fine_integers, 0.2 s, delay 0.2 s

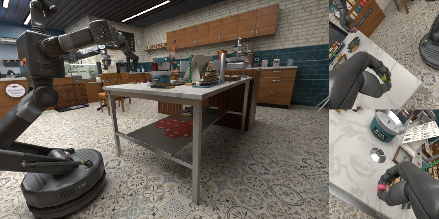R 482 -332 953, 0 0 -100, 100 0 0, 9, tips 15 35 124, 24 59 125, 6 59 125, -10 43 56, -22 42 51. L 547 140 976, 0 1 -100, 37 93 1, 10, tips 15 -32 124, 25 -56 126, 6 -58 125, -10 -42 56, -22 -41 52. Base. Camera -278 -1207 934, 76 59 -27, 60 -80 -4
48200,-33174,95347,22241,22154,-33,947,1482,3453,12442,2382,5934,12534,622,5865,12515,-1025,4291,5598,-2204,4189,5078,54722,14044,97646,-5945,-30844,-92,970,1514,-3198,12443,2482,-5569,12639,564,-5768,12497,-971,-4226,5642,-2184,-4124,5167,0,0,0

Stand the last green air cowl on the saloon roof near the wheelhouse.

48204,-33145,95362,22242,22162,-29,0,1756,4655,12047,2205,5054,12238,612,5528,12371,-1059,4238,5577,-2151,4147,5109,54746,14105,97622,-5944,-30841,-73,0,1747,-4191,12160,2314,-4957,12435,607,-5466,12409,-978,-4242,5612,-2118,-4040,5250,-903,-10505,317
